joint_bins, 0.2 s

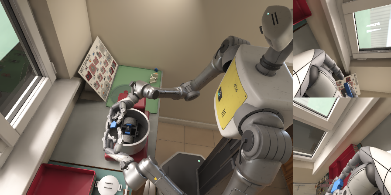R joints 13 10 -28 114 40 -50 94, 583 60 320, 0 100 -1, 87 0 -49, 12, tips 15 30 134, 17 69 136, 7 49 68, -11 46 60. L joints 3 30 -22 117 68 -25 87, 579 105 315, 17 -94 28, -87 -1 49, 25, tips 14 -22 134, 17 -79 135, 7 -47 80, -11 -44 71. Torso joints 900. Base. Camera 433 550 1101, 2 -65 -76, -99 -12 8

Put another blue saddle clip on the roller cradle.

128 128 128 128 128 128 128 0 128 128 128 128 128 128 128 128 128 128 128 128 128 122 128 129 117 125 133 62 128 128 128 128 128 128 128 128 128 128 128 128 128 128 128 128
